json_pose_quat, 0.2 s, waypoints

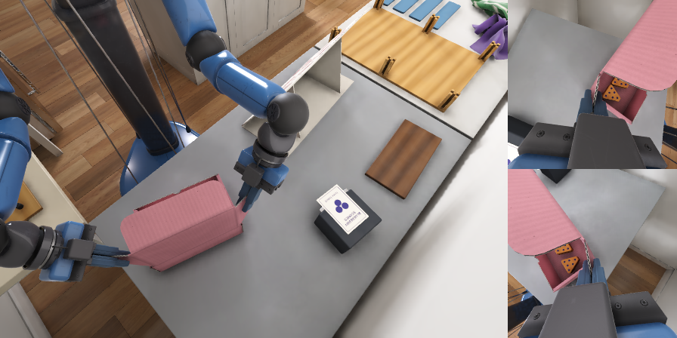R 664 -68 180, 22 54 -81, 91 -41 -2, 6. L 653 206 179, 27 -51 -81, -87 -49 2, 6. Base. Camera 857 141 748, -43 18 -89, 40 92 0
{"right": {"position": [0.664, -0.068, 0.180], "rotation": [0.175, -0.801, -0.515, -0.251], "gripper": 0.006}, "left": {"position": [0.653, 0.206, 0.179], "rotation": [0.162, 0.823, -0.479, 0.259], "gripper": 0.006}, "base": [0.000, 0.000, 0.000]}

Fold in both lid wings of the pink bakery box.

{"right": {"position": [0.657, -0.063, 0.179], "rotation": [0.137, -0.862, -0.407, -0.270], "gripper": 0.000}, "left": {"position": [0.647, 0.199, 0.179], "rotation": [0.123, 0.879, -0.369, 0.275], "gripper": 0.000}}
